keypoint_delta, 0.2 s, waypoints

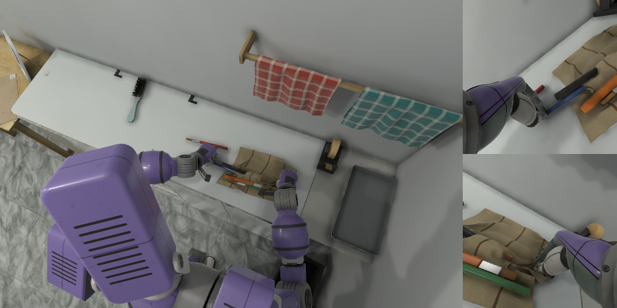R 100 1154 316, -13 99 5, 40 0 92, 0, tips 16 45 124, 23 52 126, 4 45 123, -13 46 121. L -176 1144 415, 0 100 1, -45 1 -89, 0, tips 17 -42 123, 21 -54 125, 4 -54 125, -13 -49 122. Base. Camera 1965, -8 93 36, 100 8 0

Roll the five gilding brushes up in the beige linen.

R501504499500501499500501499t501513495i498489496m500499500r500501500 L499500501500501501500501501t499486494i499508496m500505498r500500500 B500500500
